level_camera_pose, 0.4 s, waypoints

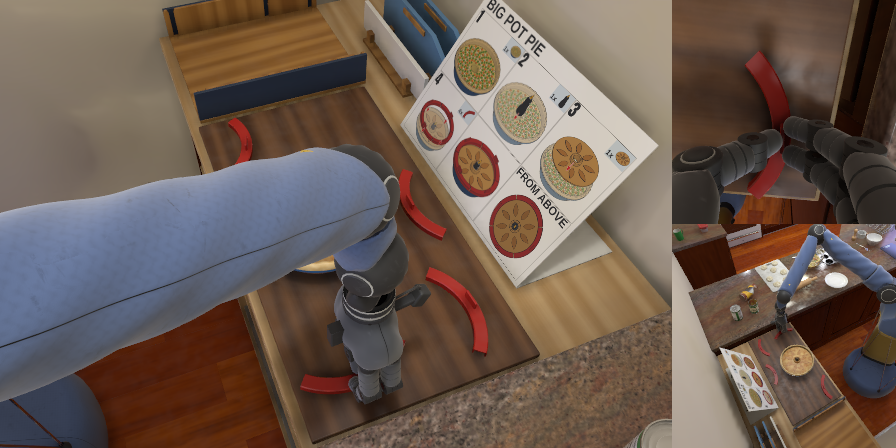R 41 767 357, 1 100 0, 41 -1 -91, 0, tips 0 -13 176, 15 9 177, -15 9 177. Base. Camera 819, 0 78 63, 100 0 0
R510692339501600500541499409000t500500500i500500500m500500500 B500500500

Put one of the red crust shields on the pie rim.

R509678348501600500542499409000t500506497i500495498m500495498
